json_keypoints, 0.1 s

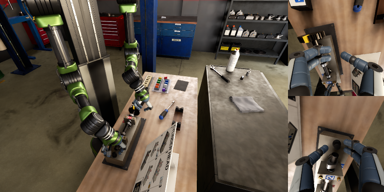R 483 -242 899, -2 -5 -100, -63 -77 5, 39, tips 0 -29 145, 12 27 147, -12 27 147. L 395 38 957, 0 0 -100, 96 26 0, 20, tips 0 19 130, 12 -19 131, -12 -18 131. Base. Camera 907 -402 1599, -59 52 -62, 68 73 -2
{"right": {"points": [486.0, -235.7, 1019.2, 501.8, -219.1, 897.8, 464.5, -264.6, 901.0], "thumb": [0.0, -28.6, 145.3], "index": [11.5, 27.5, 146.5], "middle": [-11.5, 27.3, 146.9]}, "left": {"points": [394.8, 38.0, 1077.2, 414.6, 42.8, 957.2, 375.5, 32.2, 957.1], "thumb": [0.0, 19.4, 129.9], "index": [11.5, -18.6, 131.0], "middle": [-11.5, -17.8, 130.7]}, "base": [0.0, 0.0, 0.000]}

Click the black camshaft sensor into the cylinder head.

{"right": {"points": [475.1, -245.4, 1064.0, 498.6, -220.4, 942.3, 446.6, -280.6, 945.9], "thumb": [0.0, -38.8, 145.1], "index": [11.5, 37.9, 146.4], "middle": [-11.5, 38.2, 146.7]}, "left": {"points": [368.6, 61.9, 1108.9, 406.4, 72.7, 988.9, 331.1, 50.4, 988.9], "thumb": [0.0, 39.1, 137.8], "index": [11.5, -38.5, 139.0], "middle": [-11.5, -37.5, 138.4]}, "base": [0.2, -0.1, 0.000]}
